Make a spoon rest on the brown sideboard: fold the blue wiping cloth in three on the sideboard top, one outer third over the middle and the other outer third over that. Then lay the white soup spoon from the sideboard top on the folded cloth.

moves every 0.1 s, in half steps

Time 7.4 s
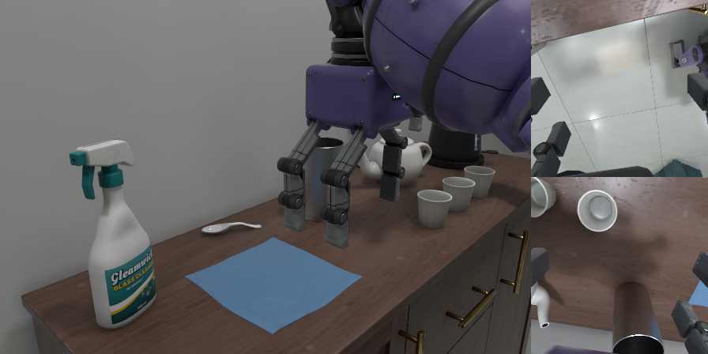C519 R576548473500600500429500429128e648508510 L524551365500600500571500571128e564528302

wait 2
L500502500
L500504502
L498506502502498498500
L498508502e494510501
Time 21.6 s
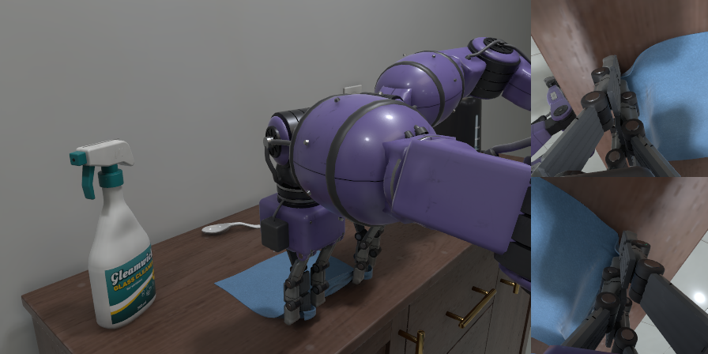C519 R539596417497600497584501445000e605522473 L513596391504600503433500574000e552532315

R500482508497504496500 L498480509495500497500
R495464517493510493500 L491464518490500492500
R485464528487520486500 L481466526483498485500
R477476529484526481500 L472476532476498480500
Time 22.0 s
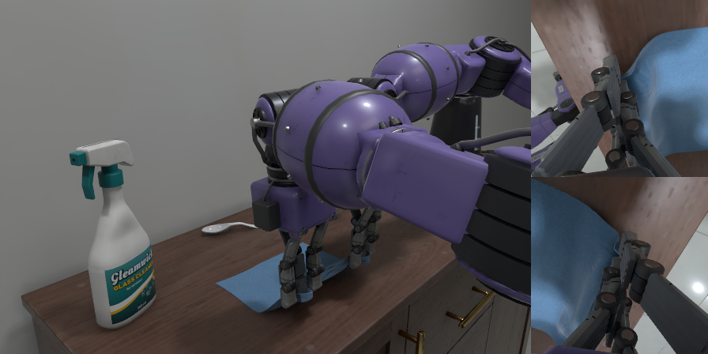C519 R539590420500600493581496441000e605522475 L512590394508600498433507574000e545534323

R474492532481524477500 L466492535472500475500
R474504532481520475500 L468504535470502473500
R477514527483512479500 L473512530473502477500e456512603
R482518520486504482500 L479520525478500480500e473484589
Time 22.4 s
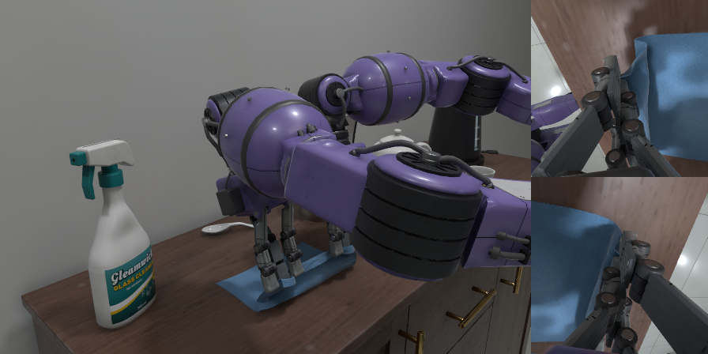C519 R532590427516596477566472431000e601531472 L504590402529593476438537569000e532540346

R485520517487502486522 L482518520481500486522e485478575
R487526517490500492500 L481522516486500493500e488490560
R489526515495500495528 L484522513491500496528e492498542
R491514508 L489512508
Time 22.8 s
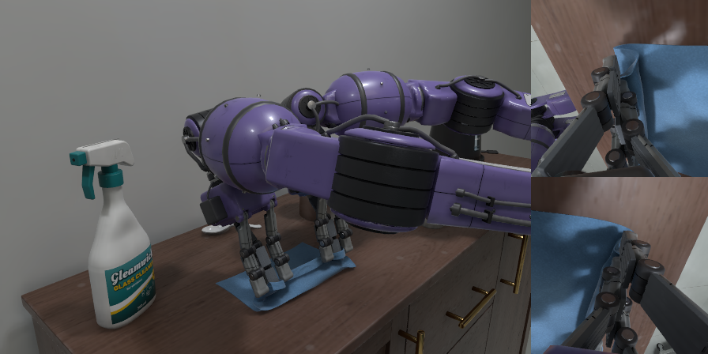C519 R529594430523592469564462433000e598539467 L501594406538586466442550564000e529538360

R495504507 L493502506
R493496507 L492496510
R489498515504500501500 L486496513503502505500
R484502522511500506500 L478500515509502514500e503488495
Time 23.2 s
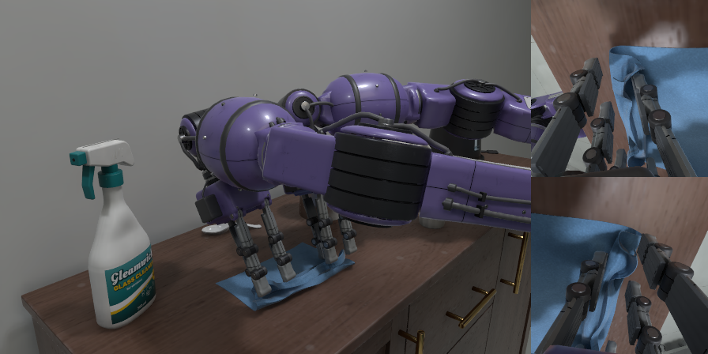C519 R527595433523593470563463432028e597540465 L498594408536587467442549565028e528538362

R484504524518498509500 L477506515515500522500
R483508526521498512500 L477508519519500525500
R479510527522500516500 L476510521524502526500
R479508529520500516500 L476508521526500525500
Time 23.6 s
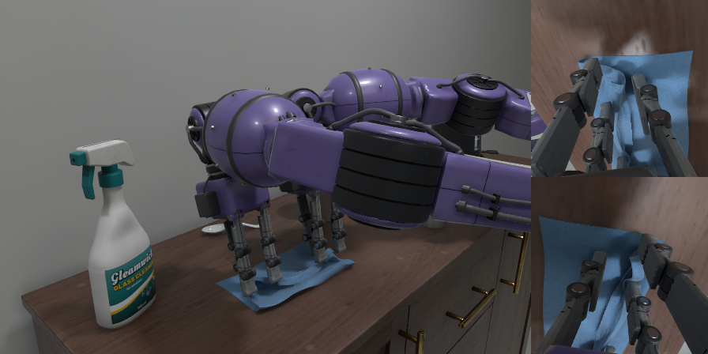C519 R523596439514598484567479428028e597537465 L493596412519596479435528571028e530536356

R484496524518500517500 L479496517523500522500
R489482515515500513500 L486482511520500516500
R492472510513500512497 L490472510517500515497
R492470510510500510500 L491470506515500515500
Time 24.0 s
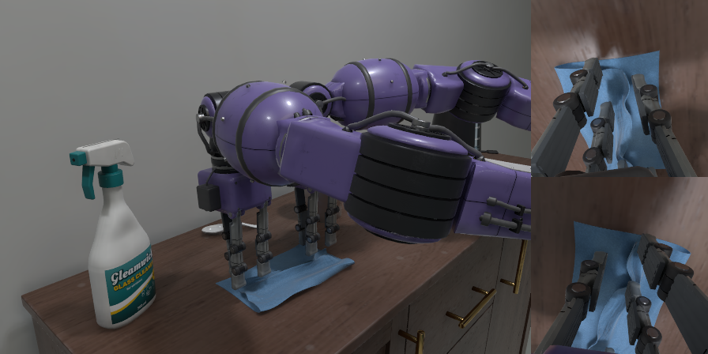C519 R521593442504600496568495427028e599531467 L489593415505600494432508573028e532535348

R494474509508500509500 L493476506512500510500
L496490503
hold
R498502500 L500502500500500500500
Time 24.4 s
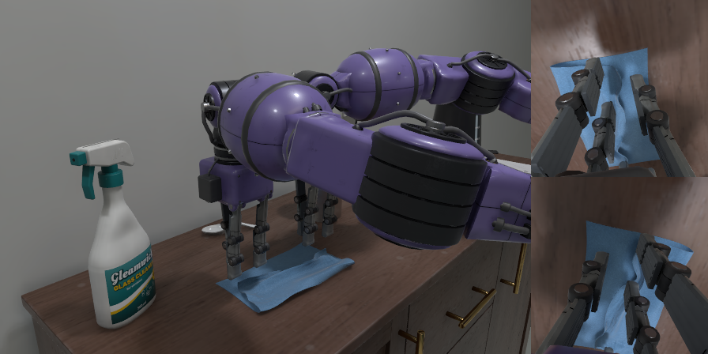C519 R520590444500600500568500427025e601528468 L488590416501600500432501574025e533535345

hold
hold
hold
hold
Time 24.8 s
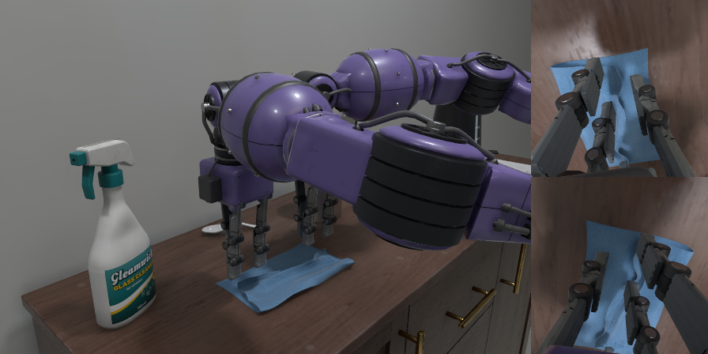C519 R520590443500600500568500427025e600528468 L488590416500600500432500573025e533535345

R498504500500500500529 L506504501500500500529
R498510498500500498500 L513510502498498498500
R503516495 L512516498
R507520493 L509520492
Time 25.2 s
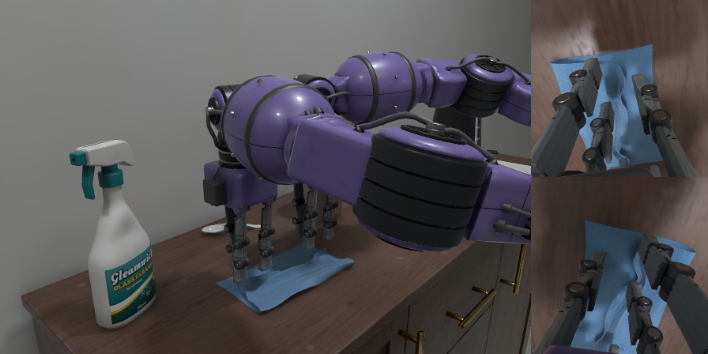C519 R520592443501600499568499427037e600530467 L490592416501600499432502573036e533535345

R507524493 L508522490
R505526495 L505524495
R502524500 L502524500
R500518500498500500500 L500520500
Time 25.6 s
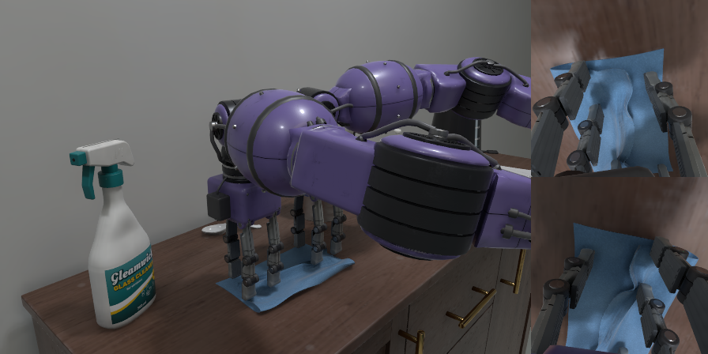C519 R521597442501600499568499427054e600531469 L492597415501600499432502573054e534536343

R500516500 L500512500
R500516500 L500510500
hold
hold
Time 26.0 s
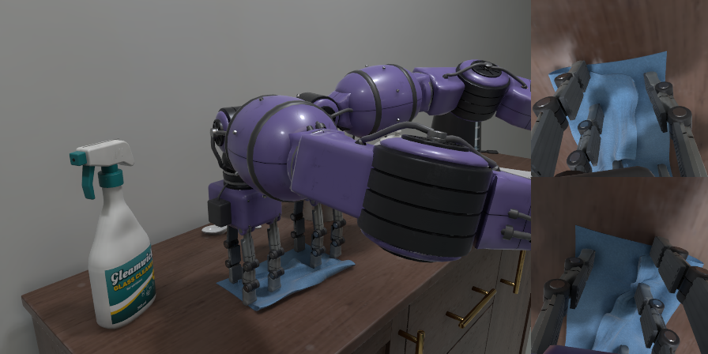C519 R521599442501600499568499427053e600532470 L492599415501600499432502573054e534536343

hold
R500504498500500500505 L500502498500500500509
R502504498500500500511 L501502496500500500518
R503504495 L503504495
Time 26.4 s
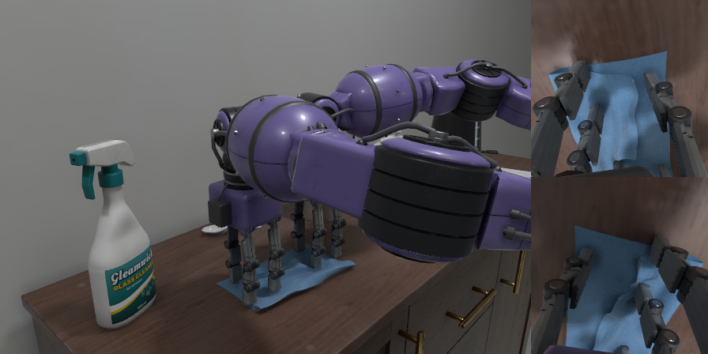C519 R521599442500600499568499427054e600532470 L492599414501600499432501573054e534536342

R503504495500498500517 L505504495500500500528
R503504495 L507506493
R503504495500500500505 L507506493500500500533
R505504493 L507504493
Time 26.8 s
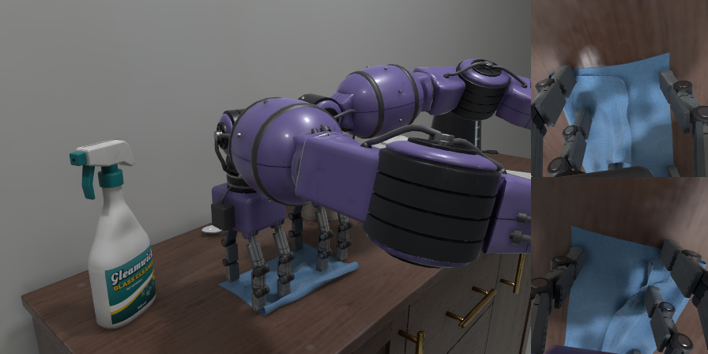C519 R522600441500600499568499427076e600532471 L493600413501600499432501573091e535537340

R505502495 L507504493
R505504495 L507504493
R503504495 L507504494
R503504495
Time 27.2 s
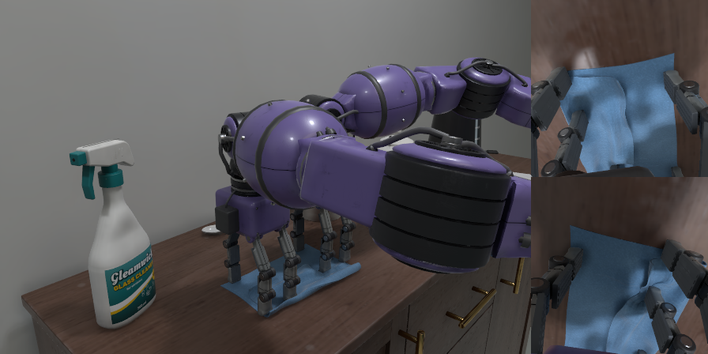C519 R523600440500600499568499427076e601531471 L495600411500600499432501573092e535537338

hold
hold
hold
R500496498 L502504498500500498508
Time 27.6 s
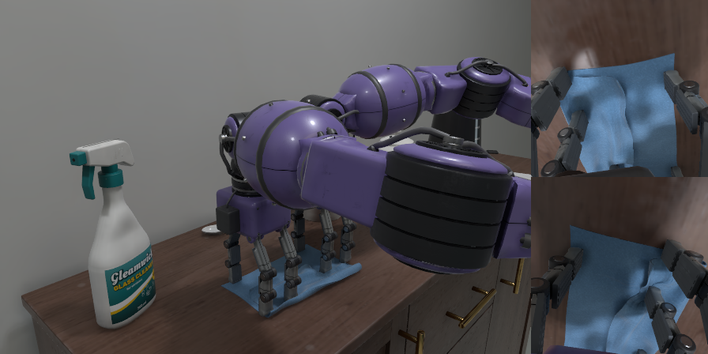C519 R523600440500600499568499427076e601531471 L495600411500600499432501573092e535537338

R500488498 L502504498500500498512
R504482497 L503506495
R507480494 L505508495500500500515
R510484488 L503506495
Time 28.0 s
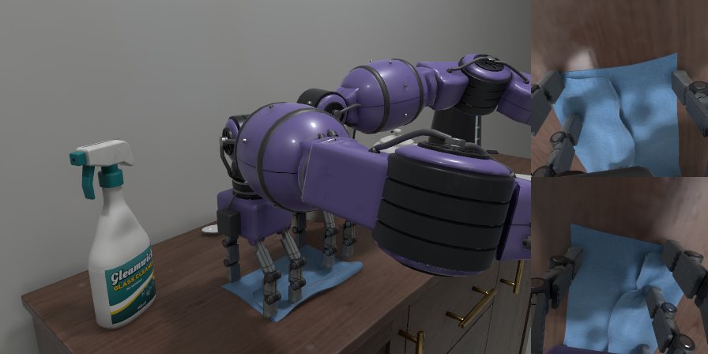C519 R523597439500600499568499427076e601529471 L495601410501600499432501573105e536537337

R513490485 L503502495500500498504
R517496482 L504500497495500497500
R518502480 L502498498493500495503
R518508480500498498500 L502498498
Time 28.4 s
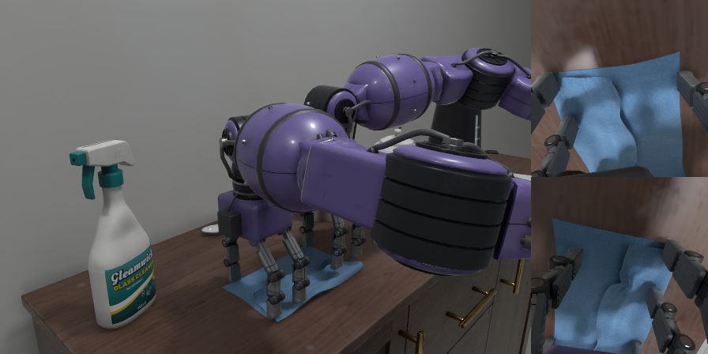C519 R527595435500600499568499427076e603527472 L496601410503600496432505573115e535537338

R515512485500496498500 L504502497
R510516490500496500500 L504506497
R505518495 L504506497502500502500
R504516497500498500500 L502506498505500503500
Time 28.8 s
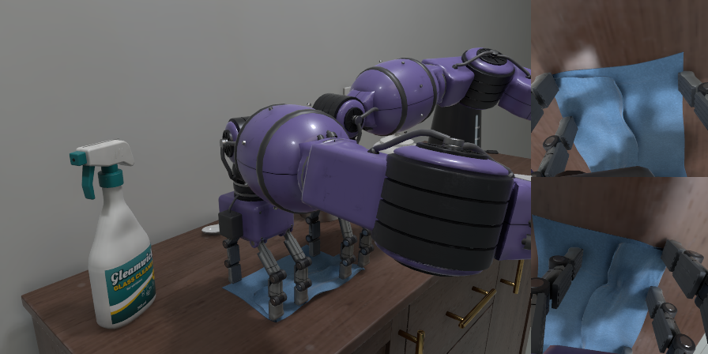C519 R529598433501600499570499429076e603527473 L497602409503600496432505573115e536537337

R502512498 L502508498505500503500
L502506498502500502500
hold
R500504500
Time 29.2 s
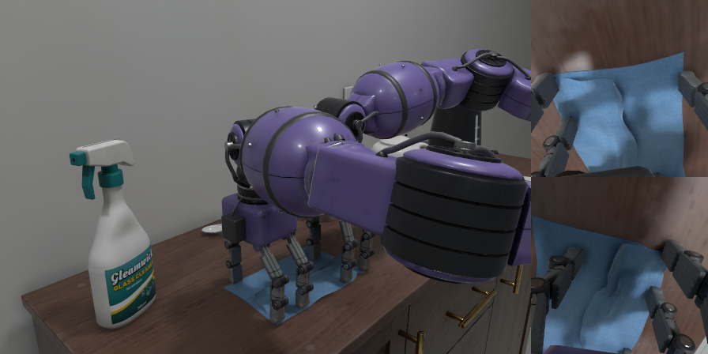C519 R530600432501600499571499429076e603528473 L497602409501600499432501573115e537537335

hold
R500500500 L498500500500500500500
R500482500500498500500 L498482500500502500500
R501462504502492502495 L498462500500508500490
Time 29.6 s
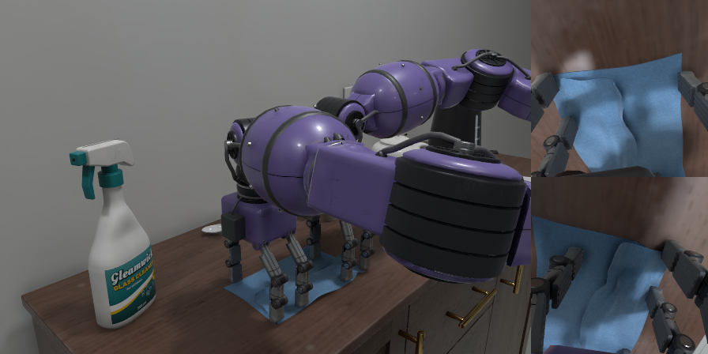C519 R530599432501600499571499429076e603527473 L497602409501600499432501573115e537537335

R505454515502464502496 L494452501500536500493
R509462525500434500491 L491456504500568500483
R502478528498414500500 L487472509500586500500e497490513
R493488524498406500485 L486484509500596500478
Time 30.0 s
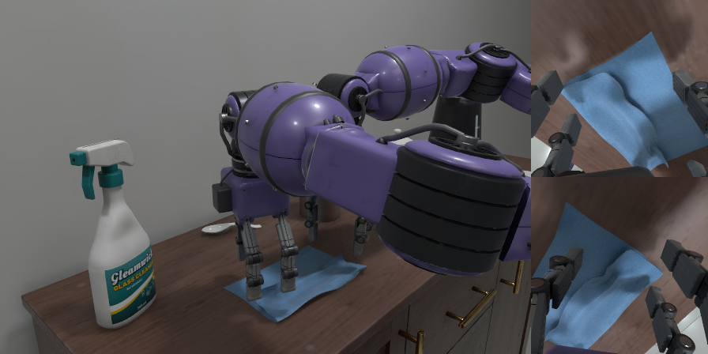C519 R531590436500600500591500459076e605525477 L495592409500600500463501593107e536535337

R489494517500402500500 L488488511500600500500
R487498515500400500485 L490492510500600498487
R485500515500400500500 L488494511500600498500
R485498517500402500494 L488496511500600500487
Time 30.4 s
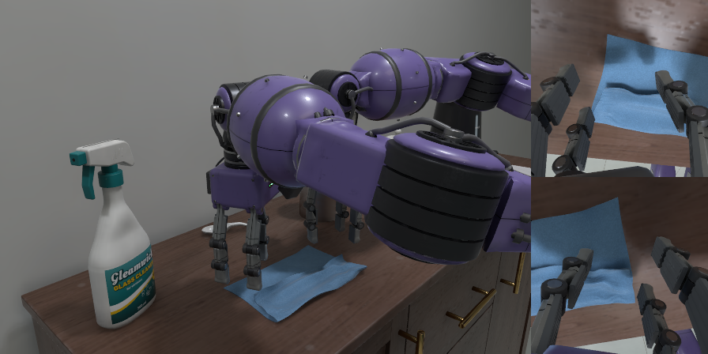C519 R528589441501600499591500542056e604529477 L492590412501600499547500588077e535535340

R485498515500402500500 L490496510500600500500e495492517
R484498513498400502495 L490496510500600500487
R485498515498400502500 L488494513502600500500
R485500515498400500495 L490498510500600498487
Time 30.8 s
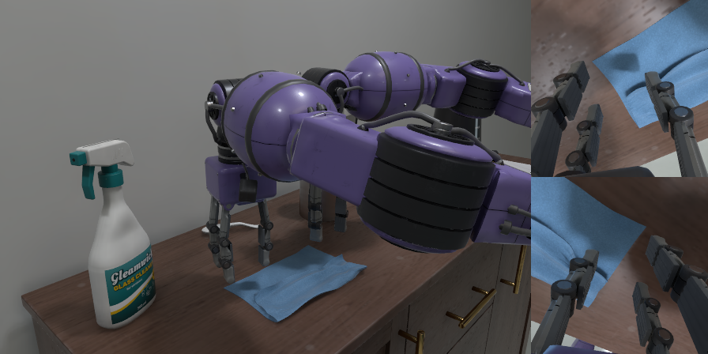C519 R525589444501600499536501593045e602533476 L490589414501600499595499530056e534535344

R484502513498402500500 L490498510500600498500
R484502511498404502496 L490502510500598498489
R479508506500410502500 L492510512502590500500
R476518501500418502497 L495516513502582500494e496500511
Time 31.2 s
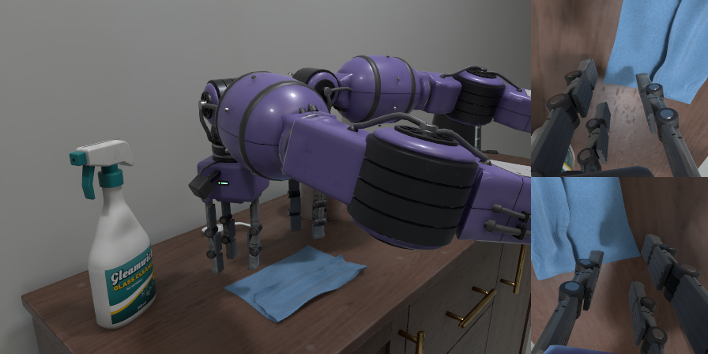C519 R521589447501600498465502593036e600536472 L488590417501600499591498458038e532536347

R477520497498434500500 L496518509500566500500e498498509
R481516498500450500500 L497514507500550500500
R489508498500472502500 L499510504500528500500
hold
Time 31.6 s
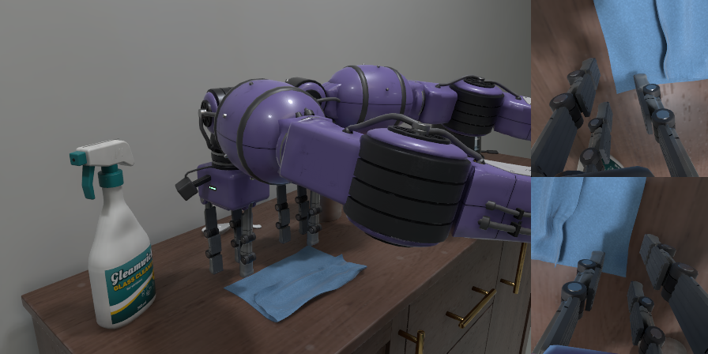C519 R517593446502600498432503573033e597539467 L487593419501600498568498427033e532536349

hold
hold
R500518500500498500500 L504518499500496498500
R503536504 L506534501500494498500
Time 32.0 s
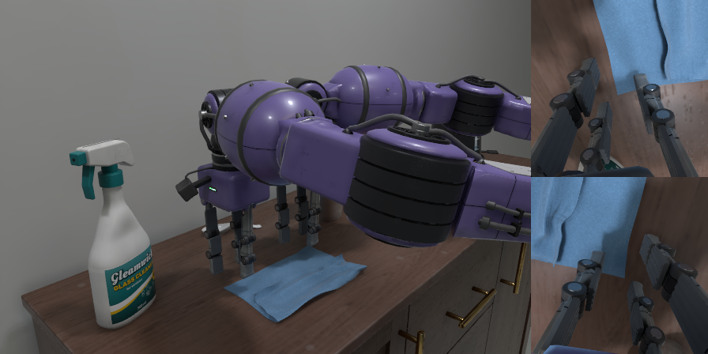C519 R517594446501600498431502572033e597540467 L488594419502600498569498427033e532536349

R501536504 L504536501
R500526502 L502526502
L502512500
R500508500
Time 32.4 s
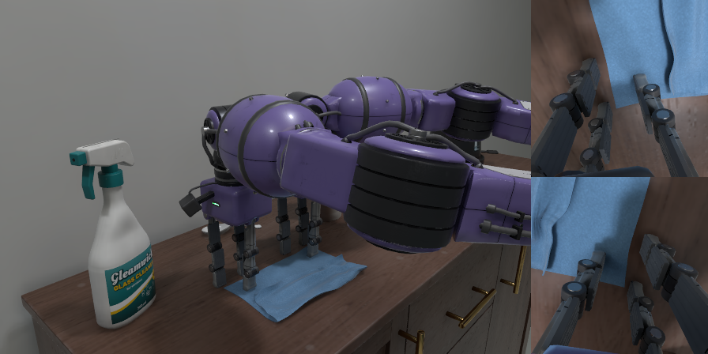C519 R517599447501600498431502572033e598543469 L488599419502600498570497428033e531537348

L500508500500500500500
hold
R500508500500498500490 L500508500500500500490
R500506498 L500506500
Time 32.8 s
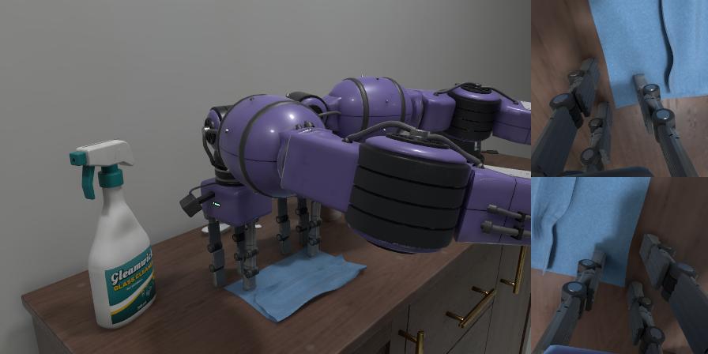C519 R517599447501600498431502572033e597543469 L488599419501600498570498428033e531537348

R500506498500500500480 L502504500500500500480
R501506496 L504504499
R501506496 L504506497
R499504496500500502500 L504504497502500498500
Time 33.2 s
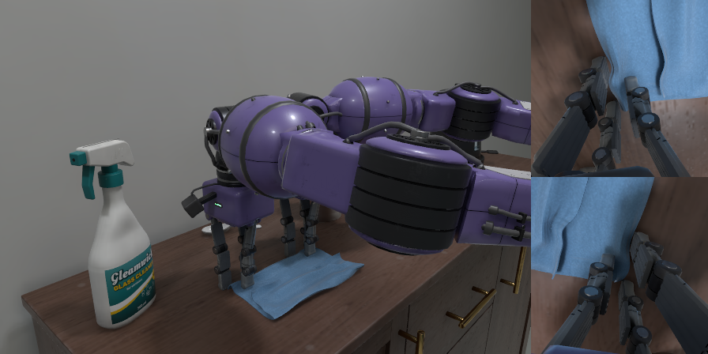C519 R517600446502600498431502572013e598543469 L489599418501600498570498428013e532537347

R499506496498500502494 L504504499502500498494
R499506496498500502494 L504506499504500497494
R497504496496500503500 L502504502
R495504497496500503495 L502504502502500498495
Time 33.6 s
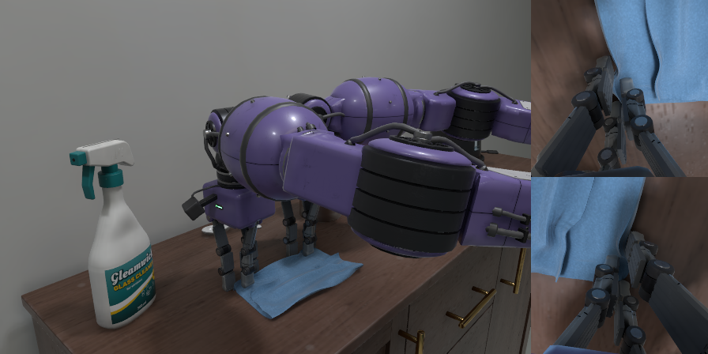C519 R517600445500600497431502572003e598543471 L490600418503600500570498428003e532537347

R498506498
L500504500
hold
hold
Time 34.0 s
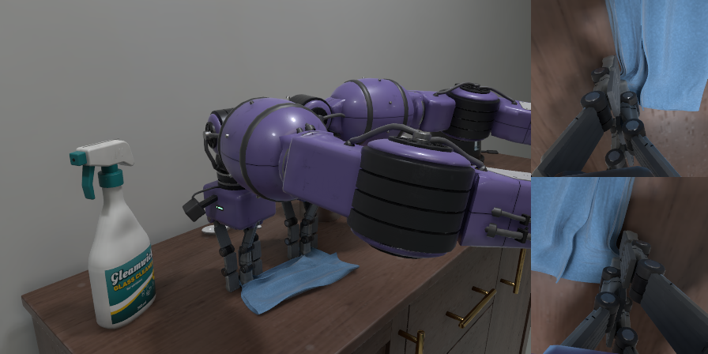C519 R517600445499600496431502572000e598543471 L490600419504600501570498428000e532538347

hold
R498498500 L498498500
R500494500 L500494500
R502482500500500502500 L502482498504500501500
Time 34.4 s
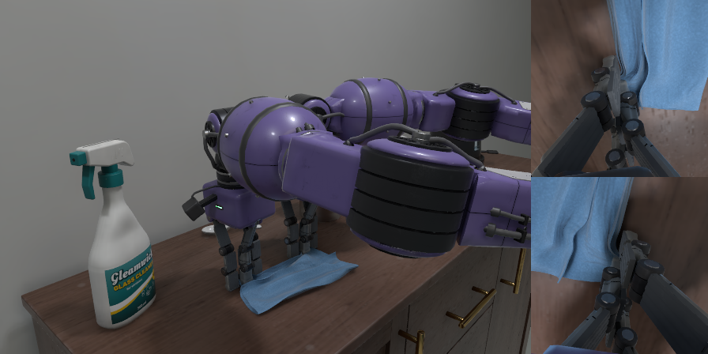C519 R517600444499600496431502572000e598543471 L490600419504600500570498428000e532538347

R504470497501500504500 L503472495
R504478497 L503478495504502501500
R502494500502500502500
L498502500500500500500
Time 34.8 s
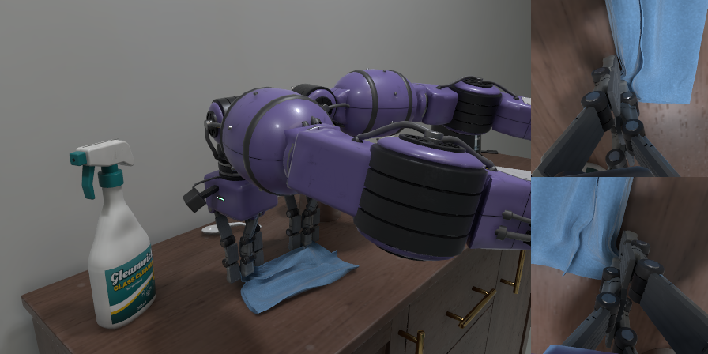C519 R517596444497600497431500572000e599540473 L491595418503600504569501428000e533537344

R500500502500500500500
hold
R502496500 L500496500
R505482493503506504500 L501480496503506504500
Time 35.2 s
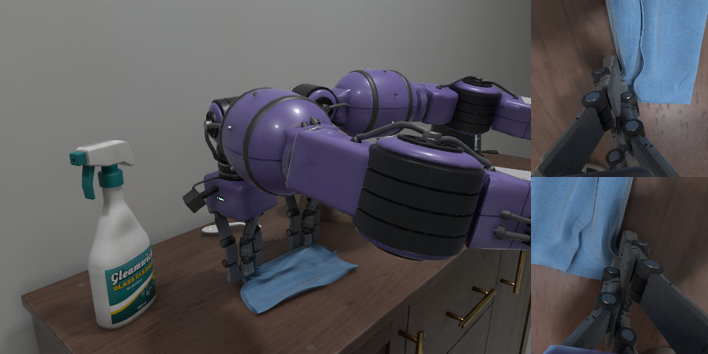C519 R518596444497600497431500572000e599540473 L491596418503600503569500428000e533537344

R511466483508514509500 L506466489510514508500
R521464471517512515500e517450513 L514464481517512515500
R529474463524508520500e518446511 L519474474522508520500
R533488461527504523500 L521488471527504523500
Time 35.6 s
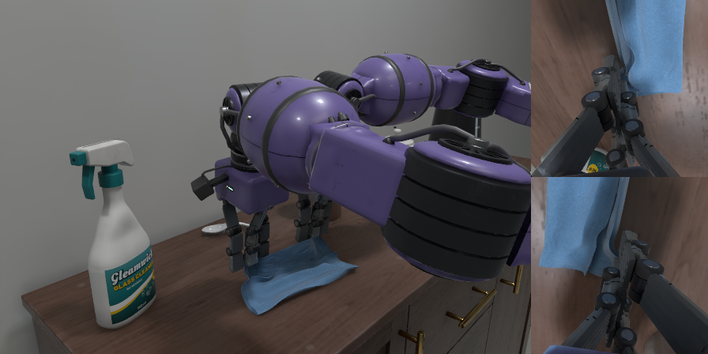C519 R522589438486598510438483577000e603531476 L493589414493599515563516424000e539536332

R533502461529502523500 L521502473531500524500
R531514463529502523500 L521514475531500522500
R528522466527502521500 L518522476529500521500e566510421
R521528473519500514500 L514526481522500516500
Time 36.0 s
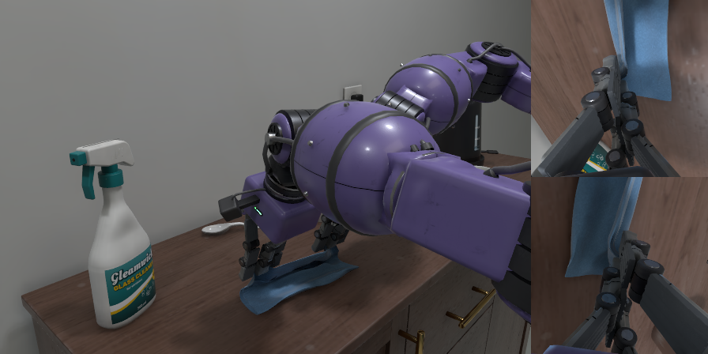C519 R528590431470591529444459572000e604523473 L497590409478591534558540429000e553537312

R516528480512500508500 L512526487514500509500
R510516490505500503500 L507520493
R504506497
hold
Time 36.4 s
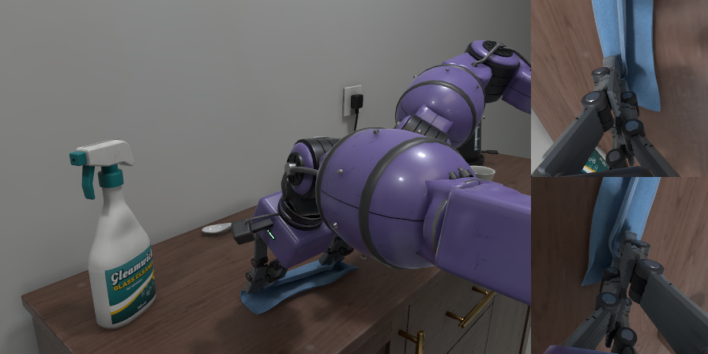C519 R531595427465586536447450568000e603523470 L500595407472586542555550433000e558537307

hold
R502500498500500500524 L500500498500500500524
hold
R504500497 L503500495
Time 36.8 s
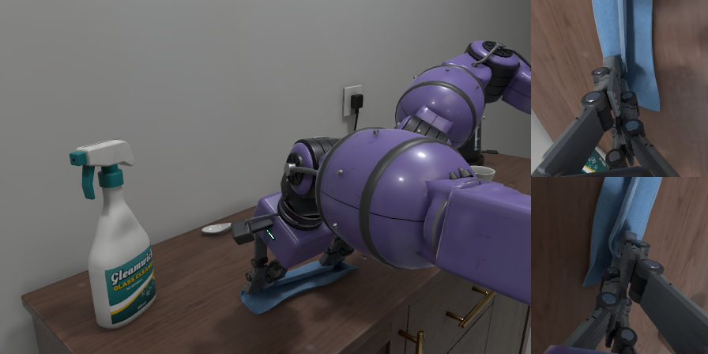C519 R531595427465586536447450568000e603523470 L500595407472586542555550433000e558537307

R505498495500500498500 L505500493
R508494490497500495500 L506496491495500497500
R510492490492500491500 L507492486489500494500
R513494491487500486500 L506492489482498491500
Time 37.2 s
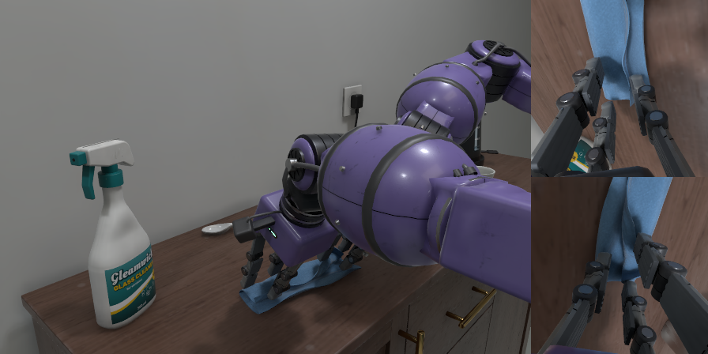C519 R533594425468589534445454569024e603523470 L501594404474589538556546431024e558537307

R511494496484500483500 L504494489479498488500
R506496499489500488500 L501496494486500493500
hold
L502500500
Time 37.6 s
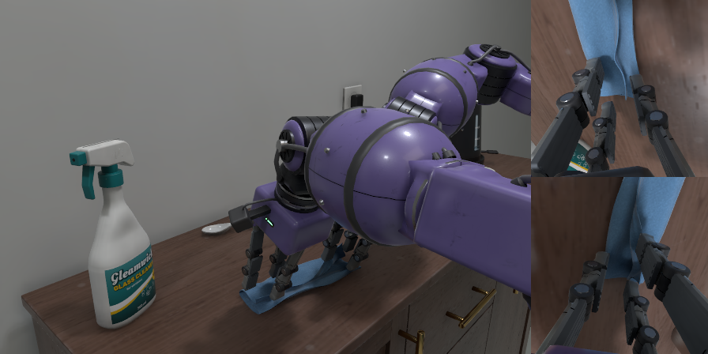C519 R534593425476593526441464573024e603525472 L501593403479593529559536428024e555536311

R500500500
hold
hold
R498490502489500494532 L498500502492500489532
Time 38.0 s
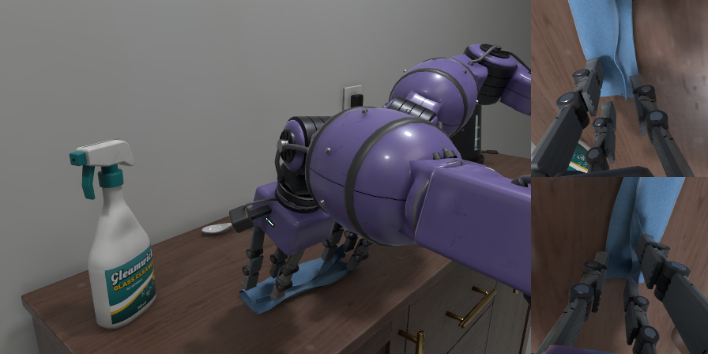C519 R534593425476593527441464573024e603525472 L502593403479593529559536428024e555536310

R495482505475500487500 L499498504481502479500
R490482512472500481500 L501500504477502476500
R488488513474498481500 L504502499475500479500
R489494508478498482500 L505506495476500482500
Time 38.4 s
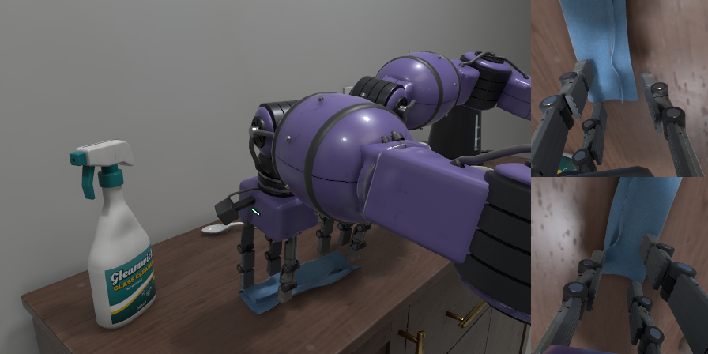C519 R533590426486598510438483577032e604529477 L502593403493598516562517423046e546536321

R489504506480500484500 L504510499480500484500
R491518506488500490500 L504514499485500489500
R493526504493500495500 L505516497
R500524498 L508512490498500498500
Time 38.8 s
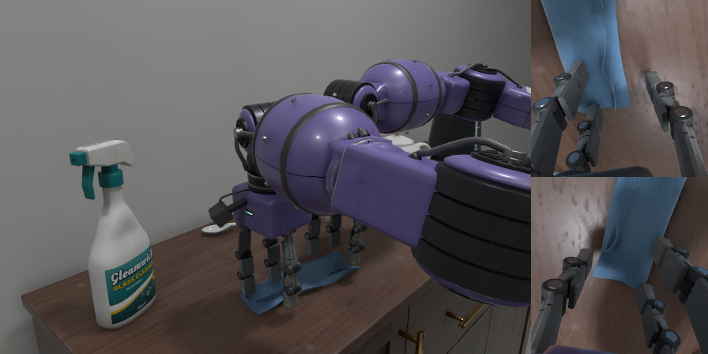C519 R530593428497600497437500578056e602535477 L503596403503600503563500422056e542536327

R503520495 L511506483
R506516491 L515502483
R510508488 L515502485
R515504483 L511504485
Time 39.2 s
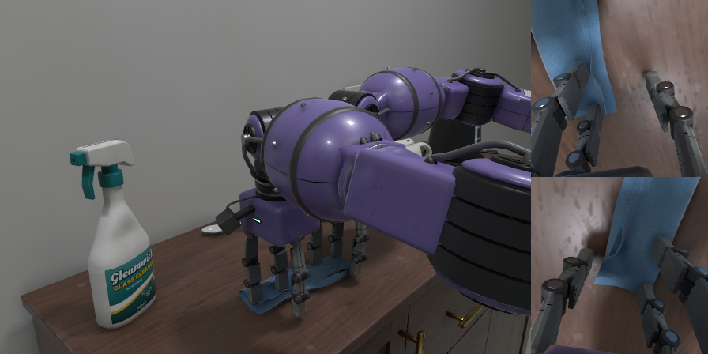C519 R532596426497600497437500578056e602536478 L506597399503600503563500422056e544536323

R516502480 L508506488
R516502480 L505506493
R514502481 L504504497
R510502488
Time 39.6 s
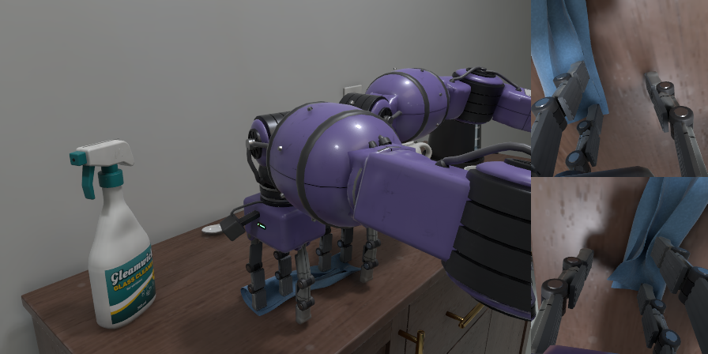C519 R535597422496600497437500578056e602536478 L507598397503600503563500422056e545536321

hold
hold
R497500505
R493500507
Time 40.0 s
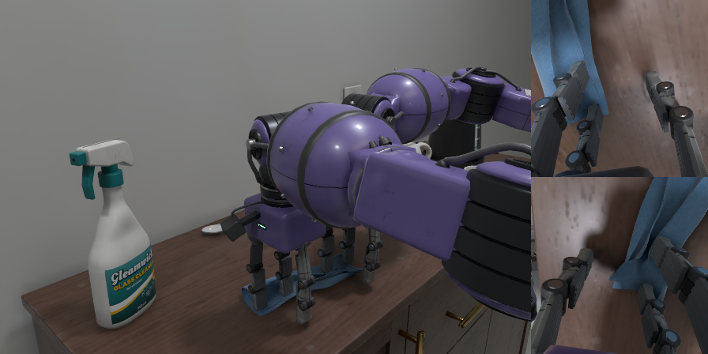C519 R536597421496600497437500578056e602536478 L507598397504600503563500422056e545536321

R490500512
R489500515
R487500515
R490502510
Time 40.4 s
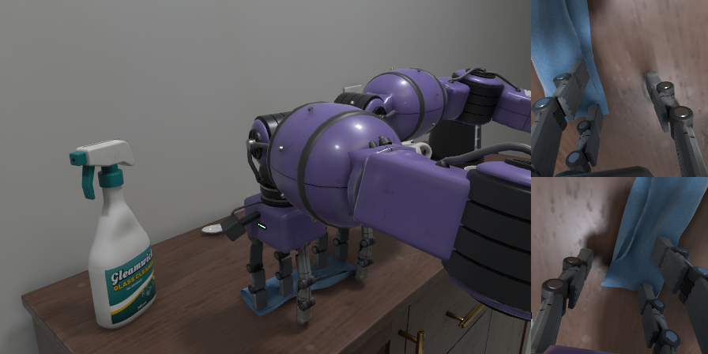C519 R533597424497600497437500578056e602537478 L507598397504600503563500422056e545536321

R495502505 L500502498
R498500502
L500500500
hold
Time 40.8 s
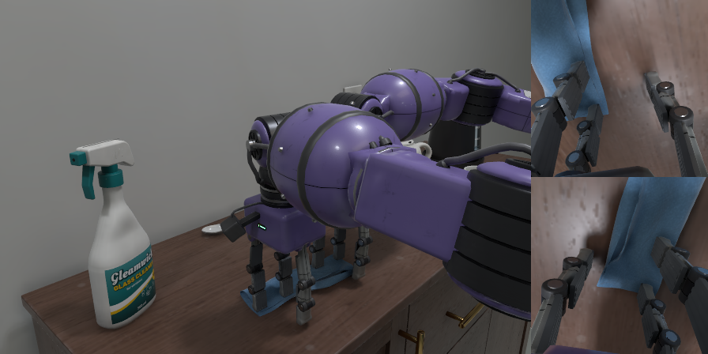C519 R533597425497600497437500578056e602537478 L507598397504600503563500422056e545536321

hold
R500506500
R498510500
R498504500 L500496500
